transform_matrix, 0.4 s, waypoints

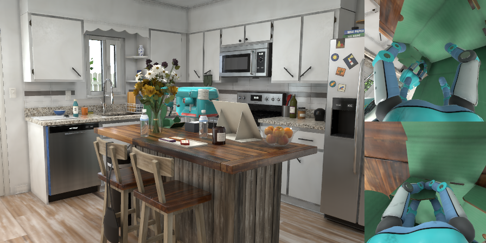R 483 -113 974, 21 -1 -98, -72 68 -16, 3, tips 0 -8 123, 7 0 122, 0 8 123, -7 0 123. L 429 33 1062, -2 -54 -84, 1 84 -54, 98, tips 0 56 123, 56 0 123, 0 -55 123, -55 0 123. Base. Camera 2311 2411 1340, -65 -75 -12, -75 66 0
right matrix: -0.666 -0.716 0.207 0.483 -0.734 0.680 -0.009 -0.113 -0.134 -0.158 -0.978 0.974; gripper: 0.003; thumb: 0.000 -0.008 0.123; index: 0.007 0.000 0.122; middle: 0.000 0.008 0.123; ring: -0.007 0.000 0.123
left matrix: -1.000 0.011 -0.024 0.429 0.023 0.844 -0.536 0.033 0.015 -0.536 -0.844 1.062; gripper: 0.098; thumb: 0.000 0.056 0.123; index: 0.056 0.000 0.123; middle: 0.000 -0.055 0.123; ring: -0.055 0.000 0.123
base: 0.000 0.000 0.000

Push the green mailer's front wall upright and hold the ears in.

right matrix: -0.667 -0.719 0.197 0.483 -0.735 0.678 -0.012 -0.113 -0.125 -0.152 -0.980 0.968; gripper: 0.000; thumb: 0.000 0.004 0.116; index: -0.007 0.000 0.113; middle: -0.001 -0.007 0.113; ring: 0.008 -0.001 0.115
left matrix: -0.905 -0.418 -0.076 0.399 -0.207 0.591 -0.779 0.077 0.370 -0.690 -0.622 1.092; index: 0.055 0.000 0.124; ring: -0.056 0.000 0.123
